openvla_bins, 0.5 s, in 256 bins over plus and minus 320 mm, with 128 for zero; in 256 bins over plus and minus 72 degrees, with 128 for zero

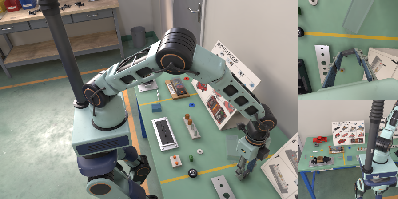R 371 274 865, 8 78 62, 86 -37 35, 48. Base. Camera 835, -9 -77 -63

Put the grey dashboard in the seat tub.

126 116 120 128 128 128 72 128 128 128
